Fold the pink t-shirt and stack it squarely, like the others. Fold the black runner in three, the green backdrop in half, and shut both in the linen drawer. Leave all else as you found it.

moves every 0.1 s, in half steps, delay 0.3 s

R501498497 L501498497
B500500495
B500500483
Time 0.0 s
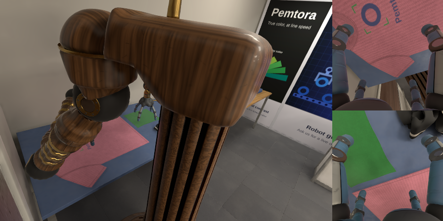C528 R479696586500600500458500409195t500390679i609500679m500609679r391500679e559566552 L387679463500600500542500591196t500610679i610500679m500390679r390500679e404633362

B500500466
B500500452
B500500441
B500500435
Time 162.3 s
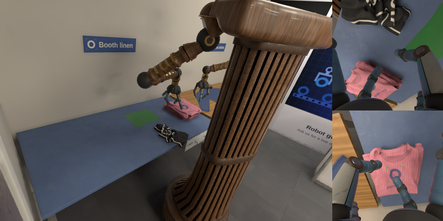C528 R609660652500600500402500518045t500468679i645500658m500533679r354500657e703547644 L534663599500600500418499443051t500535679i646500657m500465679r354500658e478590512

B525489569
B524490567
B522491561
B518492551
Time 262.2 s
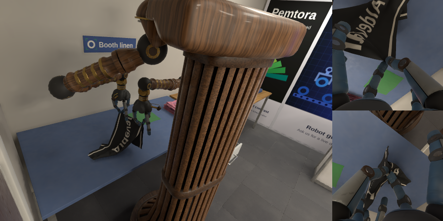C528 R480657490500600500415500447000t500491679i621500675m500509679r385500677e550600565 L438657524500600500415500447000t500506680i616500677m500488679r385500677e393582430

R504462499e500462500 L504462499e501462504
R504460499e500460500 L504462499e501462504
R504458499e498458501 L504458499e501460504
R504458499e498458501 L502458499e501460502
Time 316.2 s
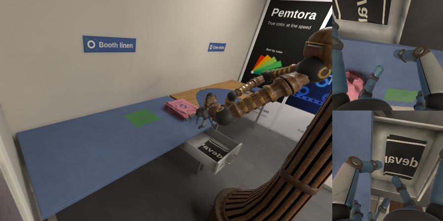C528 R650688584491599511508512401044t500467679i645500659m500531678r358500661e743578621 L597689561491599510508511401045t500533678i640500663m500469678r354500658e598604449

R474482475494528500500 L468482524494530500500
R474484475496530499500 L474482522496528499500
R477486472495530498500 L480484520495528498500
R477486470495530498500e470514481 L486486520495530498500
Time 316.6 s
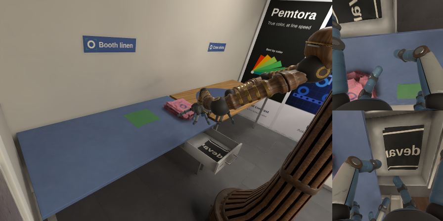C528 R644684579494600507483506402048t500466679i646500657m500533679r355500658e738583617 L587684569494600507483506402048t500534679i637500665m500467679r354500658e590592461

R478486468496528499500e470512481 L488486519497530499500
R477488466496528499500 L490486520497530499500
R479488465496530499500 L490486520496530499500
R482490462497530499500 L499488520496530499500
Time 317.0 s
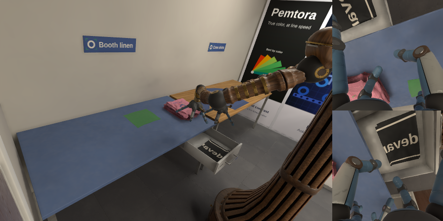C528 R639681573496600504463503407048t500466679i646500657m500533679r355500659e734586614 L583682573496600504463503407048t500534679i637500665m500466679r354500658e588588467

R480490462497528499500 L502490518497528497500e499478539
R483494464497526499500 L503492514497526499500
R486496467497524499500 L504494511497522499500
R491496476497518499500 L507494508497518499500
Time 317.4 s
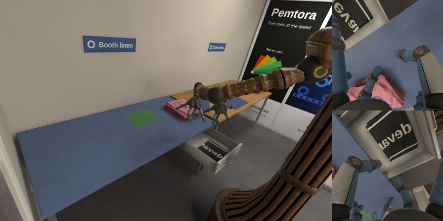C528 R633679565499600502441501419048t500466679i646500657m500533679r355500659e727591607 L582679578499600502441501419048t500534679i637500665m500466679r354500658e586582475

R496496482497510499500 L506494506498512501500
R499496492498506501500 L507498502500506500500
hold
L504498499
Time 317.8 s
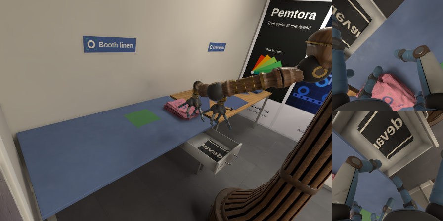C528 R630678559500600500430500428048t500466679i646500657m500533679r355500659e724593604 L582678580500600500430500428048t500534679i637500665m500466679r354500658e587580479

hold
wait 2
B500502500
B501506500
B501513500
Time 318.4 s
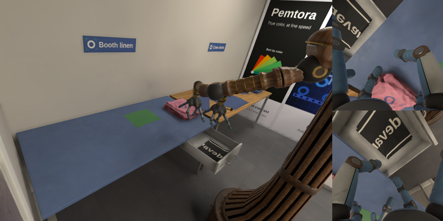C528 R630678559500600500429500429048t500466679i646500657m500533679r355500659e724594603 L582679580500600500430500429048t500534679i637500665m500466679r354500658e587580479

B501520500
B502527500
B503533500
B503539500
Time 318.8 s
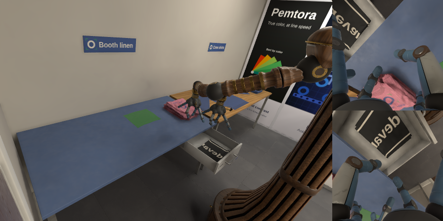C528 R627678556499600499429499429048t500466679i646500657m500533679r355500659e720594600 L579679577500600500430500429048t500534679i637500665m500466679r354500658e583580476

B504544500
B504549500
B504553500
B504556500
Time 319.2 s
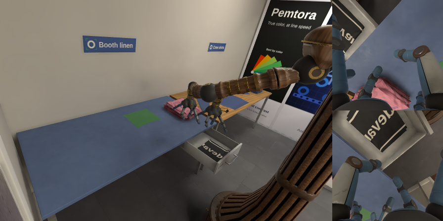C528 R613678545500600499429499429048t500466679i646500657m500533679r355500659e707594590 L566679566500600500430500429048t500534679i637500665m500466679r354500658e570580465

B505559500
B505561500
B505563500
B505563500
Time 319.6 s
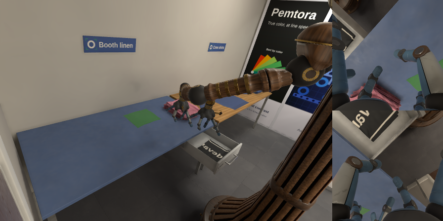C528 R594678530500600499429499429048t500466679i646500657m500533679r355500659e688594574 L547678551500600500430500429048t500534679i637500665m500466679r354500658e551580450

B505563500
B505562500
B505561500
B505558500
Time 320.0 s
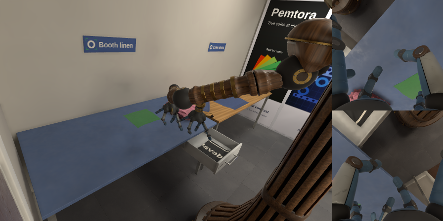C528 R575678514500600500429500429048t500466679i646500657m500533679r355500659e672594561 L527679536500600500430500429048t500534679i637500665m500466679r354500658e534580437

B505555500
B504551500
B504547499
B503542499
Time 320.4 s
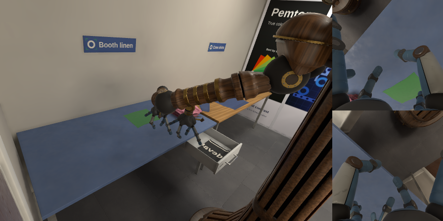C528 R555678498500600500429500429048t500466679i646500657m500533679r355500659e651594545 L507679519500600500430500429048t500534679i637500665m500466679r354500658e513580420

B503536500
B502530501
B502524500
B501517500
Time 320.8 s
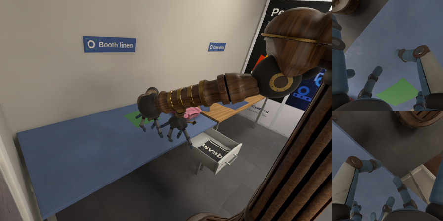C528 R539678485500600500429500429048t500466679i646500657m500533679r355500659e635594532 L491679507500600500430500429048t500534679i637500665m500466679r354500658e497580407

B501510500
hold
B503501499
B506501497
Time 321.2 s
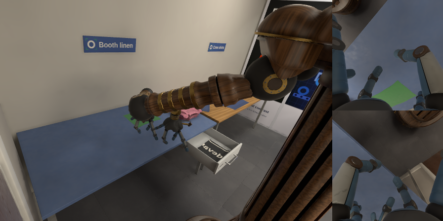C528 R532678479500600500429500429048t500466679i646500657m500533679r355500659e626594525 L484679501500600500430500429048t500534679i637500665m500466679r354500658e489580400

B510502494
B514503493
B518504491
B521505489
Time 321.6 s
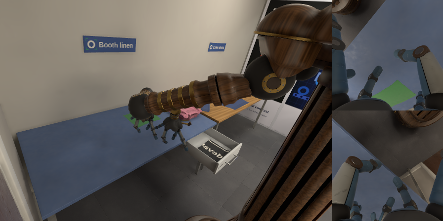C528 R531678481500600500429499430048t500466679i646500657m500533679r355500659e625594525 L484678503500600500429500429048t500534679i637500665m500466679r354500658e487580401

B524506487
B528506486
B531506484
B533507483
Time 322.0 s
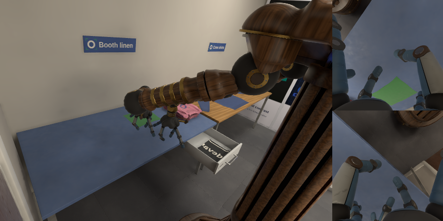C528 R526678489500600500427500432048t500466679i646500657m500533679r355500659e622594529 L479679512500600500427500431048t500534679i637500665m500466679r354500658e481580409

B536508481
B539508480
B540508480
B541508479
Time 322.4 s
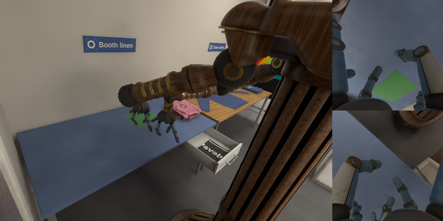C528 R520678502500600500424500436048t500466679i646500657m500533679r355500659e618594537 L474679528500600500424500435048t500534679i637500665m500466679r354500658e471580424

B543509478
B544509477
B544509477
B544509477
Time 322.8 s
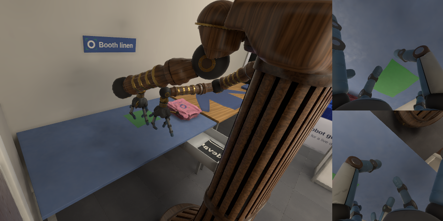C528 R512678523500600500419500441048t500466679i646500657m500533679r355500659e611594552 L468679551500600500419500441048t500534679i637500665m500466679r354500658e456580451

B544509478
B544509478
B543509478
B541508479
